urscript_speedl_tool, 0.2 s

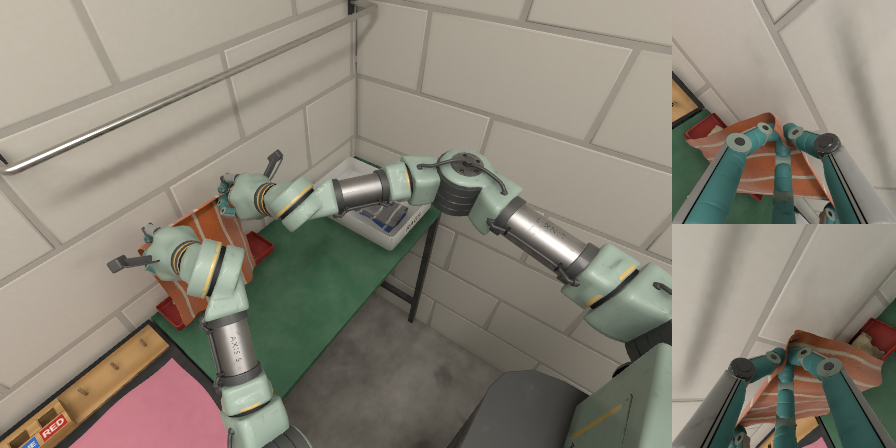R -246 490 574, -73 38 58, 29 93 -23, 0, tips 0 -5 148, 6 7 148, -6 6 145. L -352 491 439, -73 37 57, -29 -93 23, 0, tips 0 6 148, 6 -5 147, -7 -6 148. Base. Camera 1625, -2 72 70, 100 3 0

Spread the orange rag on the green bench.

speedl(in_tool([0.002, 0.034, 0.005, 0.00, -0.04, -0.02]), a=5) # right
rq_move(226) # right
set_thumb([0.000, 0.000, 0.000]) # right
set_index([0.000, 0.000, 0.000]) # right
set_middle([0.000, 0.000, 0.000]) # right
speedl(in_tool([-0.006, -0.032, 0.007, 0.00, 0.00, 0.00]), a=5) # left
rq_move(222) # left
set_thumb([0.000, 0.000, 0.000]) # left
set_index([0.000, 0.000, 0.000]) # left
set_middle([0.000, 0.000, 0.000]) # left
set_base([0.000, 0.000, 0.00])
